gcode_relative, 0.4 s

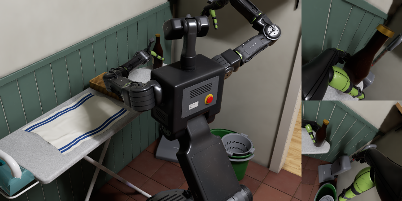R 373 -449 1197, 0 0 -100, 100 0 0, 96, tips 15 -12 123, 21 106 124, 4 106 125, -13 107 122, -28 104 102. L 586 -262 971, 0 -86 -50, -100 0 0, 95, tips 15 8 124, 21 -102 125, 4 -102 125, -12 -102 122, -28 -101 104. Base. Camera -991 903 1947, 68 -48 -55, -58 -82 0

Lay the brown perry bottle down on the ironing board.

T1 G91 G1 X0.0 Y0.4 Z0.2
T2 G91 G1 X0.1 Y-4.1 Z-3.0 A0.0 B0.0 C0.0 S92.7
T2 M100 (thumb) 0.0 -2.0 0.0
T2 M100 (index) 0.0 3.0 0.0
T2 M100 (middle) 0.0 2.4 0.0
T2 M100 (ring) 0.0 2.5 0.0
T2 M100 (little) 0.0 2.0 0.9
